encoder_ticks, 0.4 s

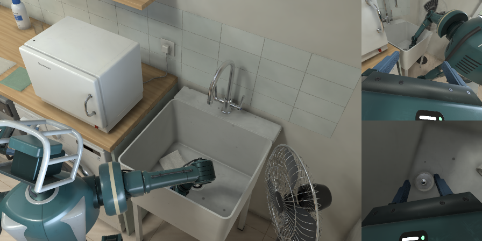R joints 16 88 -76 89 -36 35 -121, 243 -449 68, 12 49 -86, 97 -26 -1, 62. L joints 48 33 -15 121 -59 86 -30, 319 69 547, -27 -91 -32, -95 30 -5, 110. Torso joints 310. Camera -669 -254 1613, 66 -18 -73, -24 -97 2
2233,3047,1188,3065,1638,2447,671,62,2589,2420,1873,3424,1375,3023,1712,110,310

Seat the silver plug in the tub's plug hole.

2230,3028,1187,3044,1639,2447,664,42,2590,2420,1872,3424,1375,3023,1712,110,310
